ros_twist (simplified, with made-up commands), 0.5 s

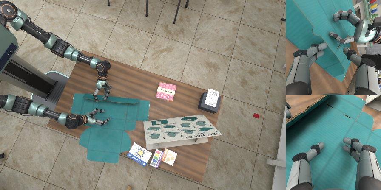R 706 -15 25, 51 52 -69, 81 -57 17, 49, tips 0 -33 146, 12 33 146, -12 33 146. L 640 75 76, 16 -73 -67, -36 -67 65, 46, tips 0 34 146, 12 -24 144, -12 -33 147. Base. Camera 1027 -61 1327, -11 22 -97, 90 43 -1

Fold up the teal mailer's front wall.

right_twist: {linear: {x: 0.000, y: 0.000, z: 0.000}, angular: {x: 0.00, y: 0.00, z: 0.00}}
right_gripper: {position: 0.058}
right_thumb: {thumb_x: 0.000, thumb_y: -0.002, thumb_z: -0.002}
right_index: {index_x: 0.000, index_y: 0.000, index_z: 0.000}
right_middle: {middle_x: 0.000, middle_y: 0.000, middle_z: 0.000}
left_twist: {linear: {x: -0.002, y: 0.004, z: 0.019}, angular: {x: 0.00, y: 0.00, z: 0.00}}
left_gripper: {position: 0.049}
left_thumb: {thumb_x: 0.000, thumb_y: 0.000, thumb_z: 0.000}
left_index: {index_x: 0.000, index_y: -0.023, index_z: 0.005}
left_middle: {middle_x: 0.000, middle_y: 0.000, middle_z: 0.000}
cmd_vel: {linear: {x: 0.000, y: 0.000}, angular: {z: 0.000}}
